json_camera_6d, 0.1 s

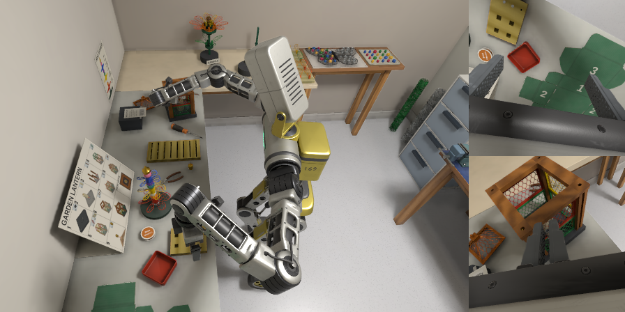R -315 -314 1467, 14 -27 95, 98 19 -9, 8. L -124 238 825, -6 65 76, 31 73 -61, 110. Base. Camera 1925, 5 -65 -76
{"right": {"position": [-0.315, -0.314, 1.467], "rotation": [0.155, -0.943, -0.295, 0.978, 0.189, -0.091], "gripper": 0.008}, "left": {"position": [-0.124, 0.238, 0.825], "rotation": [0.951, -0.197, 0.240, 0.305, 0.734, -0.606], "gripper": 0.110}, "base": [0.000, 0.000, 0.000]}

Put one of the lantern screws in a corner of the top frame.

{"right": {"position": [-0.323, -0.328, 1.467], "rotation": [0.083, -0.921, -0.381, 0.996, 0.092, -0.006], "gripper": 0.006}, "left": {"position": [-0.124, 0.238, 0.825], "rotation": [0.951, -0.196, 0.240, 0.305, 0.734, -0.606], "gripper": 0.110}, "base": [0.000, 0.000, 0.000]}
